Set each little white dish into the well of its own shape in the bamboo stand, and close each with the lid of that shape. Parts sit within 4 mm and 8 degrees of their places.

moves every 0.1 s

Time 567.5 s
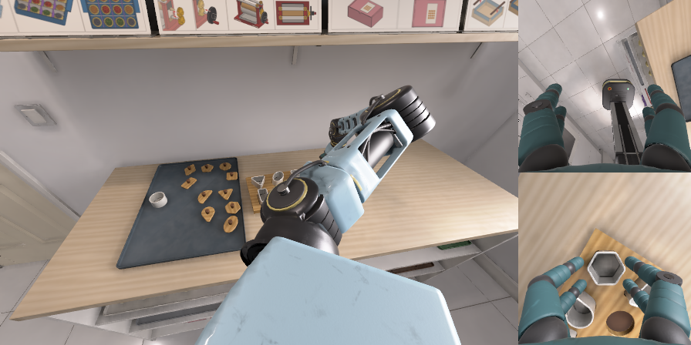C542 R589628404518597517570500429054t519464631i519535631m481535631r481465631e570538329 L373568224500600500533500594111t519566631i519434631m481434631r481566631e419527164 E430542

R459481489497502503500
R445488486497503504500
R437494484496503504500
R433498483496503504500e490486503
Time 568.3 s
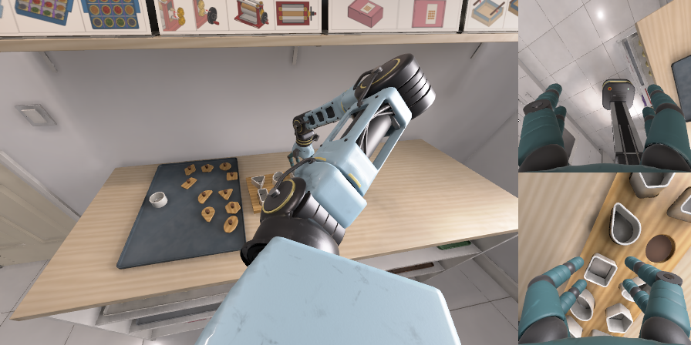C542 R548624395512599509565499424054t519464631i519535631m481535631r481465631e563527329 L373568224500600500533500594111t519566631i519434631m481434631r481566631e419527164 E430542

R431500482496503506500
R432499482496503506500
R432499482496503506500e488507514
R432499483496504505500e488511516
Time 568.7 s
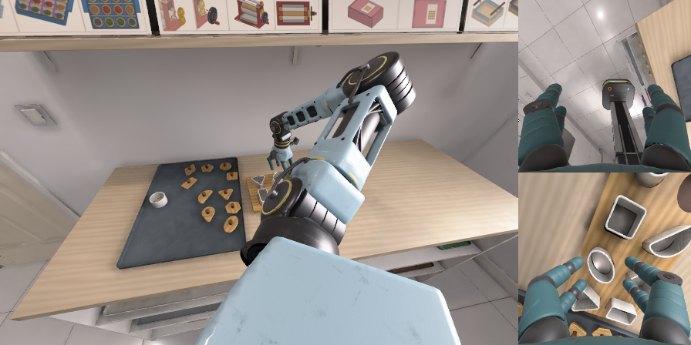C542 R525624389506600504562500421054t519464631i519535631m481535631r481465631e559526333 L373568224500600500533500594111t519566631i519434631m481434631r481566631e420527164 E430542

R432500483496504505500
R432500483497504505500
R433500483497503506500
R433499483497503506500
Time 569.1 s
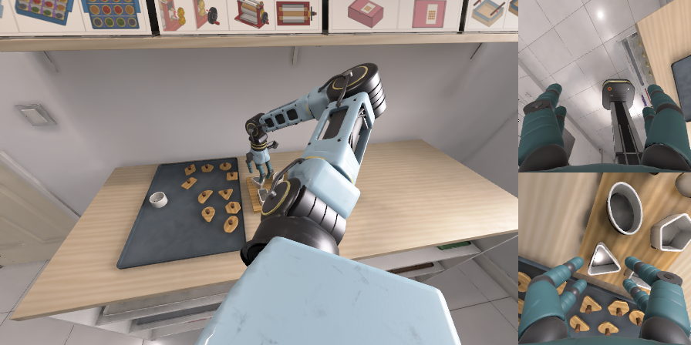C542 R501624383501600500558500419054t519464631i519535631m481535631r481465631e554531340 L373568224500600500533500594111t519566631i519434631m481434631r481566631e420527164 E430542

R433499483497503506500
R433499483497504506500
R433499483497504506500
R433499482497504506500
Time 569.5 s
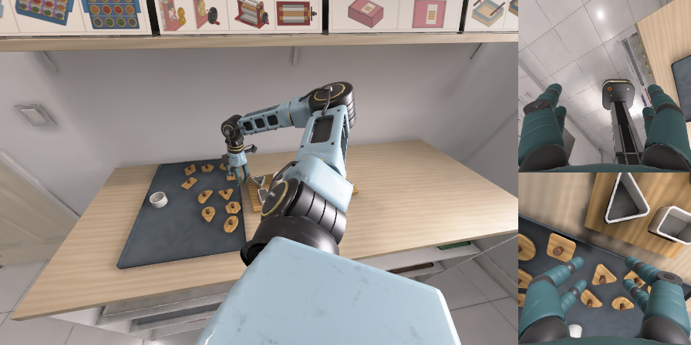C542 R478624378495600497555500416054t519464631i519535631m481535631r481465631e547541347 L373568224500600500533500594111t519566631i519434631m481434631r481566631e420527164 E430542

R433499482497503506500
R433499482497503506500
R433499483497503505500
R433499483498504505500
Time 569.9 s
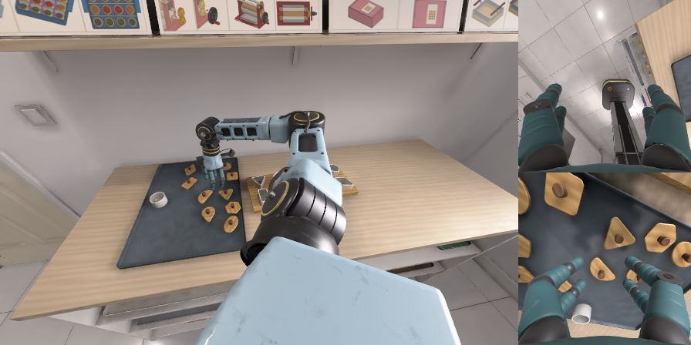C542 R455624372490599493552499414054t519464631i519535631m481535631r481465631e536558352 L373568224500600500533500594111t519566631i519434631m481434631r481566631e420527164 E430542

R433499483498504505500
R432499482498504506500e445539497
R432500482498503506500
R432500482499503506500
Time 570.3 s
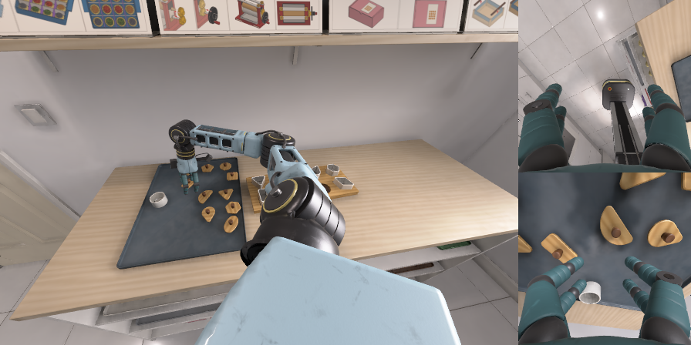C542 R432624366483598490548499412054t519464631i519535631m481535631r481465631e518573351 L373568224500600500533500594111t519566631i519434631m481434631r481566631e420526164 E430542

R433501482499503506500
R436503483499504506500
R440504484499503505500
R451505487500503505500
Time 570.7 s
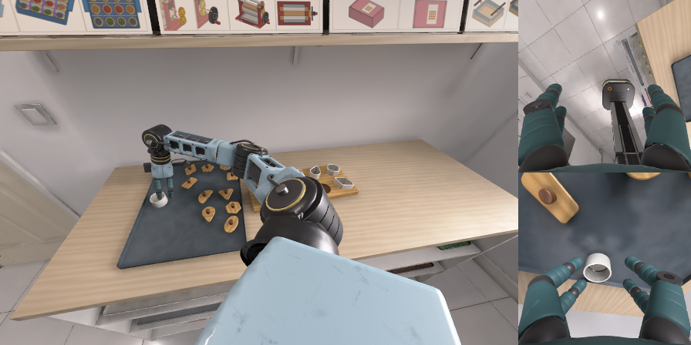C542 R411626361478597488545499410055t519464631i519535631m481535631r481465631e498578346 L373568224500600500533500594111t519566631i519434631m481434631r481566631e420526164 E430542

R464505490
R479504494501501503500
hold
hold
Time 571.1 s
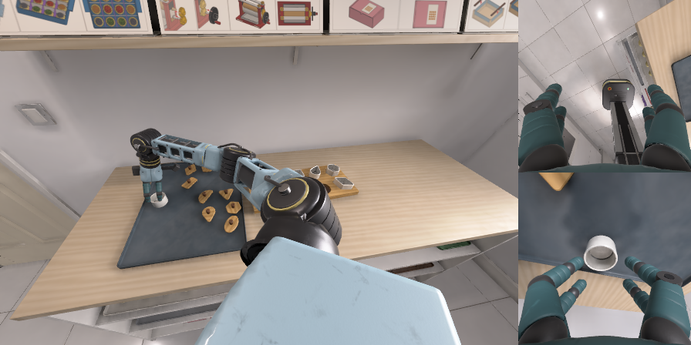C542 R403627359475596488544500410055t519464631i519535631m481535631r481465631e490579342 L373568224500600500533500594111t519566631i519434631m481434631r481566631e420526164 E430542

hold
R501500500
hold
R501501500t500499500i500502500m500502500r500498500
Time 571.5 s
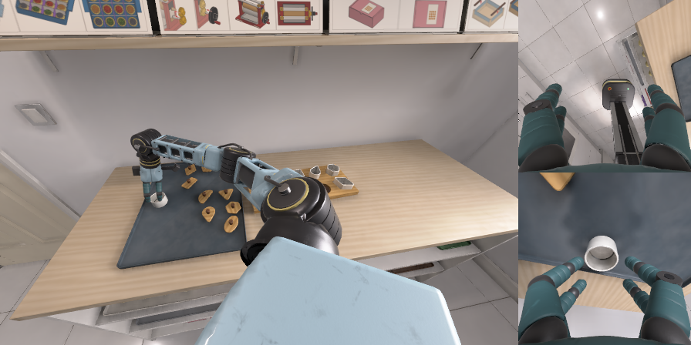C542 R403627359475596488543500410055t519464631i519535631m481535631r481465631e490579342 L373568224500600500533500594111t519566631i519434631m481434631r481566631e420526164 E430542

R501505502
R501512504
R501518504
R501522502
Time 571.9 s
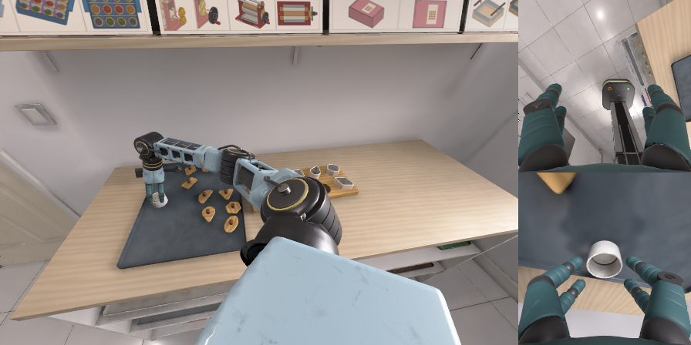C542 R403632361475596488543500410057t519464631i519537631m481537631r481463631e489579341 L373568224500600500533500594111t519566631i519434631m481434631r481566631e420526164 E430542

R501519500
R501514499
hold
R501503498
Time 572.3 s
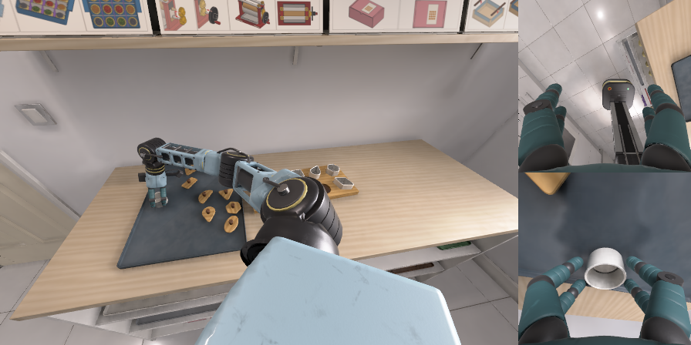C542 R403637361475596488544500410057t519464631i519537631m481537631r481463631e489581340 L373568224500600500533500594111t519566631i519434631m481434631r481566631e420526164 E430542

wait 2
R501499499
hold
Rt500512500i500488500m500488500r500512500
hold
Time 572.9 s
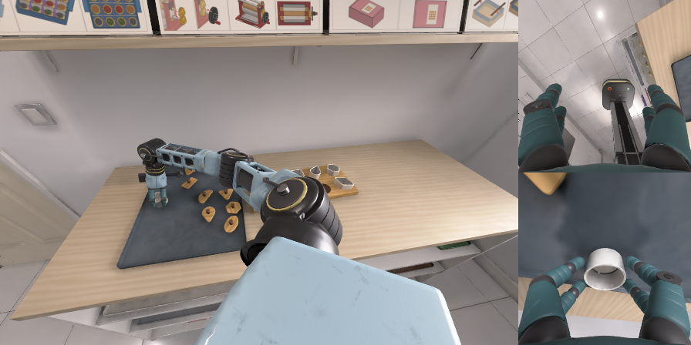C542 R403637361475596488544501410047t519469631i519532631m481532631r481468631e489581340 L373568224500600500533500594111t519566631i519434631m481434631r481566631e420526164 E430542

Rt500505500i500496500m500495500r500505500
Rt500503500i500494499m500494499r500505499
Rt500508498i500486497m500486497r500513497
Rt500512497i500479495m500479495r500519495
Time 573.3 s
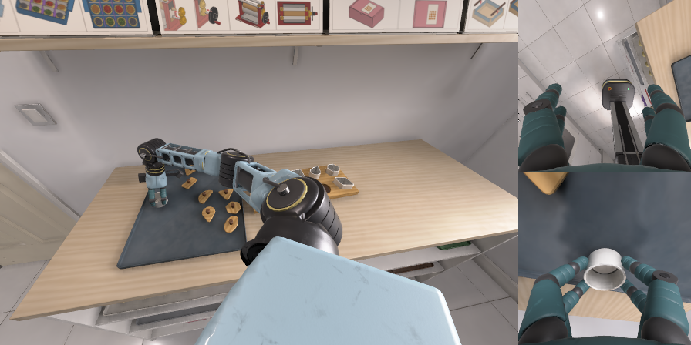C542 R403637361475596488543501410041t519472631i519529631m481529631r481471631e489581340 L373568224500600500533500594111t519566631i519434631m481434631r481566631e420526164 E430542

R501494499t500512497i500481495m500481495
R501485499
R503474499
R505465499
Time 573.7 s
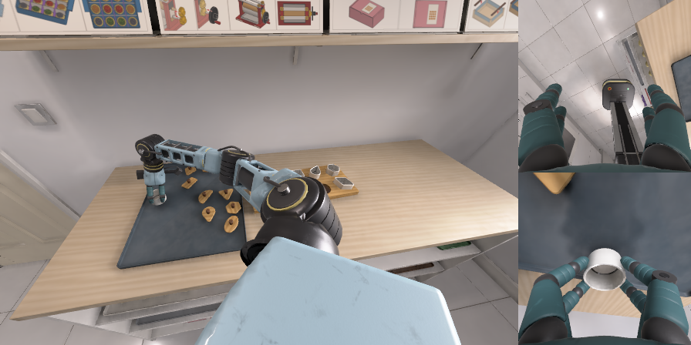C542 R403632361475596489543501410040t519472631i519528631m481528631r481471631e490580341 L373568224500600500533500594111t519566631i519434631m481434631r481566631e420526164 E430542

R517464500
R534469502
R552479504
R565488506499501500500
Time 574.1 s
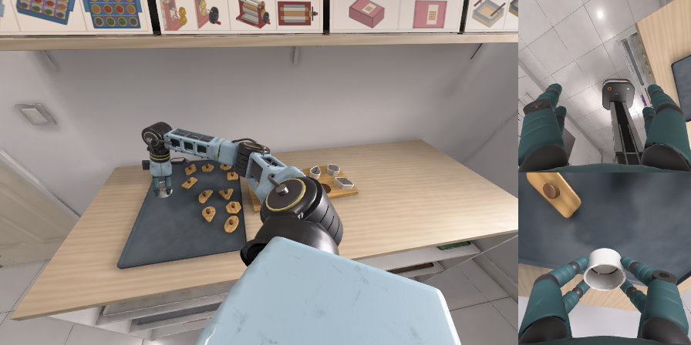C542 R415622362474596489543501410040t519472631i519528631m481528631r481471631e500578347 L373568224500600500533500594111t519566631i519434631m481434631r481566631e420526164 E430542

R571494506
R574498506
R574499505
R574499505
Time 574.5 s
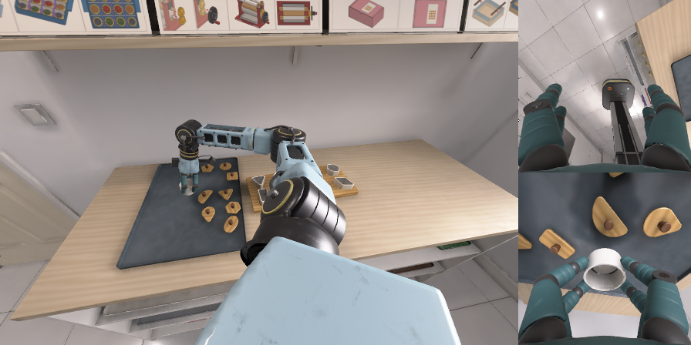C542 R435622364474596489542501409040t519472631i519528631m481528631r481471631e525569352 L373568224500600500533500594111t519566631i519434631m481434631r481566631e420526164 E430542

R574498505
R574498505
R574498505
R574498506e535439474
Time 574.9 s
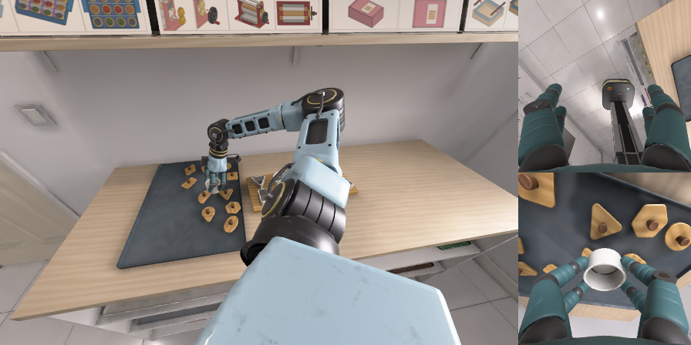C542 R463622366474596489543501410040t519472631i519528631m481528631r481471631e543544349 L373568224500600500533500594111t519566631i519434631m481434631r481566631e420527164 E430542

R575498506500501499500e532454472
R575499507
R575499507
R575499506
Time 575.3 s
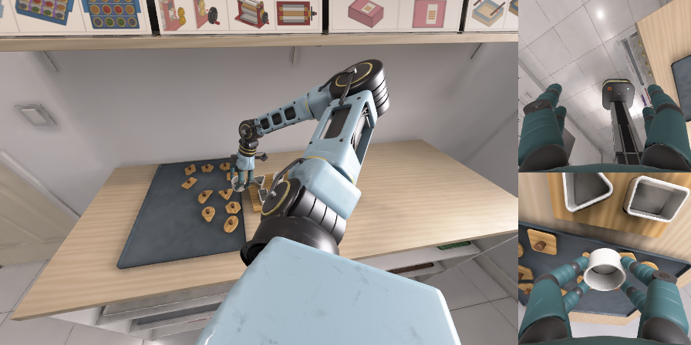C542 R487622369474596489542501409040t519472631i519528631m481528631r481471631e554530339 L373568224500600500533500594111t519566631i519434631m481434631r481566631e420527164 E430542

R575499506
R574499506
R574499506
R574499506
